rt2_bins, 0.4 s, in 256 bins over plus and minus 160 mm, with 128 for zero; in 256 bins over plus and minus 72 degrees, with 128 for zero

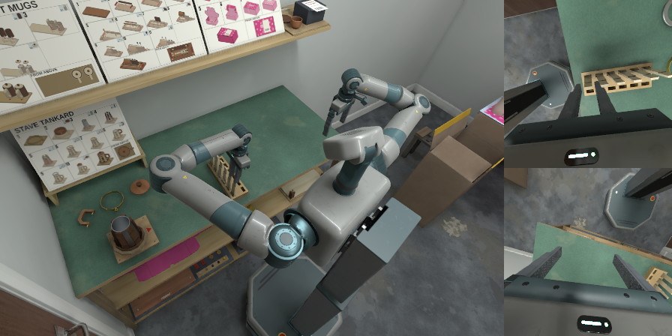R 336 -449 296, 0 0 -100, 0 100 0, 128. L 498 43 166, 3 10 -99, 98 -19 1, 33. Base. Camera -87 574 1226, 42 -46 -78, -69 -72 6

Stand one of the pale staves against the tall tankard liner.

0 128 128 128 128 128 128 0 128 130 106 128 128 128 189 128 128 128
